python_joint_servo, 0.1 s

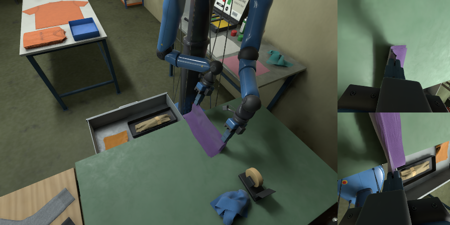R joints -38 -21 121 -25 -106 27, 293 -165 245, 15 -39 -91, 5 -91 40, 3. L joints -31 28 64 16 -73 33, 558 -136 245, 13 -39 -91, 5 -92 40, 3. Torso joints 800. Base. Camera 882 -561 1007, -59 22 -78, 33 94 2
right.servo_j([-0.658, -0.359, 2.109, -0.432, -1.856, 0.478])
right.gripper.move(0.003)
left.servo_j([-0.535, 0.487, 1.109, 0.279, -1.276, 0.577])
left.gripper.move(0.003)
torso.move(0.800)
base.move(0.000, 0.000, 0.000)

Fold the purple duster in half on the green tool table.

right.servo_j([-0.766, -0.305, 1.992, -0.462, -1.882, 0.591])
right.gripper.move(0.006)
left.servo_j([-0.478, 0.428, 1.123, 0.364, -1.211, 0.491])
left.gripper.move(0.006)
